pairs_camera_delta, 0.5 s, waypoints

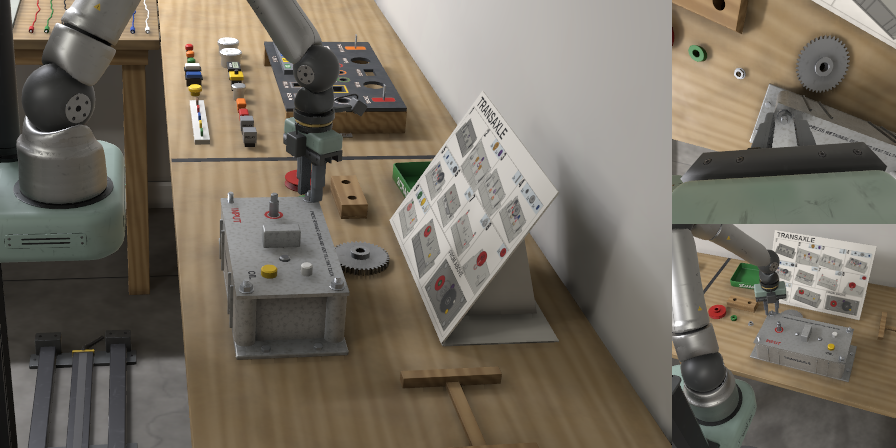R -45 -58 1949, -6 89 45, 59 40 -70, 27. Camera 957, 6 -89 -46

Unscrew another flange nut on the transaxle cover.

position x=+0 y=+0 z=-1 rotation rx=+0.0 ry=+0.4 rz=+0.4 grip=-27
